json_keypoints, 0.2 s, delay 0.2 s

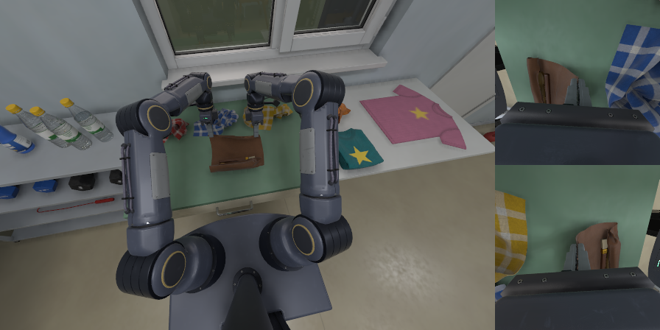R 537 -143 827, -32 1 -95, -95 5 32, 2. L 568 65 834, -32 2 -95, 95 -5 -32, 2. Base. Head -10 60. Camera 39 -12 1432, 49 -9 -87, -18 -98 0
{"right": {"points": [575.6, -144.5, 940.4, 547.7, -143.4, 823.2, 526.8, -142.3, 830.3]}, "left": {"points": [606.1, 62.4, 947.2, 578.3, 64.2, 830.0, 557.4, 65.4, 837.0]}, "base": [0.0, 0.0, 0.000], "head": [-0.178, 1.051]}

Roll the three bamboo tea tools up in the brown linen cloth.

{"right": {"points": [595.3, -145.6, 904.8, 563.1, -144.5, 788.7, 541.1, -143.2, 797.2]}, "left": {"points": [627.3, 60.9, 905.2, 594.6, 62.5, 789.2, 573.3, 63.8, 797.5]}, "base": [0.0, -0.1, 0.000]}
